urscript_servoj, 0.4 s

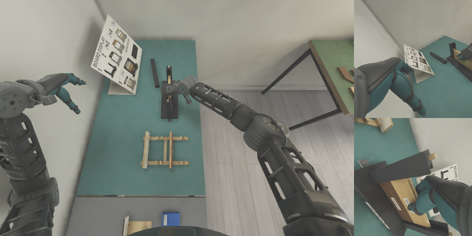R joints 61 12 -81 58 77 -34 -69, 661 46 104, 55 -1 -83, -11 99 -9, 7, tips 16 35 124, 21 58 126, 5 57 125, -12 55 121. L joints 16 39 12 130 40 -104 23, 471 358 370, 6 -5 -100, -99 -9 -5, 96, tips 15 12 123, 21 -106 124, 4 -106 125, -13 -107 122. Torso joints 412. Base. Camera 216 0 790, 37 0 -93, 0 -100 0
servoj([1.0683, 0.2047, -1.4203, 1.0174, 1.3475, -0.5988, -1.2121]) # right
rq_move(236) # right
set_thumb([0.016, 0.035, 0.124]) # right
set_index([0.021, 0.058, 0.126]) # right
set_middle([0.005, 0.057, 0.125]) # right
set_ring([-0.012, 0.055, 0.121]) # right
servoj([0.2750, 0.6720, 0.2010, 2.2769, 0.7012, -1.8182, 0.3979]) # left
rq_move(0) # left
set_thumb([0.015, 0.012, 0.123]) # left
set_index([0.021, -0.106, 0.124]) # left
set_middle([0.004, -0.106, 0.125]) # left
set_ring([-0.013, -0.107, 0.122]) # left
set_torso([0.412])
set_base([0.000, 0.000, 0.0000])

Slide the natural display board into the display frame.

servoj([1.0653, 0.2048, -1.4203, 1.0150, 1.3473, -0.5964, -1.2143]) # right
rq_move(247) # right
set_thumb([0.016, 0.034, 0.124]) # right
set_index([0.021, 0.060, 0.126]) # right
set_middle([0.005, 0.058, 0.125]) # right
set_ring([-0.012, 0.056, 0.121]) # right
